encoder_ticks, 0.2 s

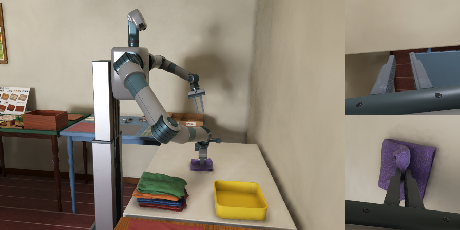R joints 42 41 -78 103 -110 48 53, 479 -76 823, 0 56 -83, 0 -83 -56, 8. L joints 64 89 -86 121 80 -53 -58, 458 463 1012, 25 -21 -95, -97 0 -26, 30. Torso joints 870. Base. Camera 453 -1702 1472, -9 97 -22, 99 10 2
2521,2516,1155,3216,798,2596,2649,8,2779,3059,1070,3424,2958,1449,1385,30,870,0,0,2048

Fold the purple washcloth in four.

2520,2517,1156,3213,805,2593,2642,4,2779,3059,1070,3424,2958,1448,1385,30,870,0,0,2048
